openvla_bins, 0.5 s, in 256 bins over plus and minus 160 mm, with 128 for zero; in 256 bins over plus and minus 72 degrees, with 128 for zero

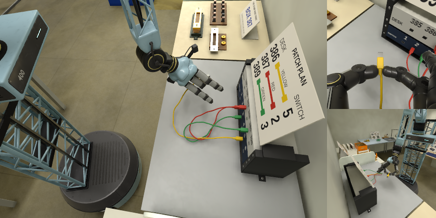R 161 -128 801, 73 17 67, 38 71 -59, 6, tips 0 -18 158, 30 94 176, 0 12 161, -30 102 174. Camera 1625, -9 -54 -83

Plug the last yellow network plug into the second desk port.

187 171 108 136 153 167 0 128 128 128 128 128 128 128 128 128 128 128 128
